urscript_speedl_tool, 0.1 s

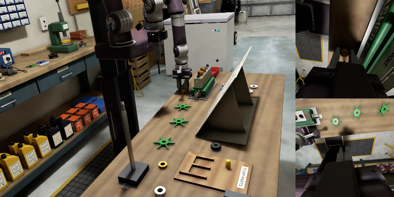R 15 307 1146, 0 100 0, -37 0 -93, 5. L 135 560 1329, 0 100 0, 90 0 -44, 31. Base. Camera 1385, -4 40 91, 99 11 0

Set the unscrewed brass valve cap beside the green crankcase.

speedl(in_tool([0.000, 0.000, 0.000, 0.00, 0.00, 0.00]), a=5) # right
rq_move(255) # right
speedl(in_tool([0.000, 0.000, 0.000, 0.00, 0.00, 0.00]), a=5) # left
rq_move(141) # left
set_base([0.000, 0.000, 0.00])
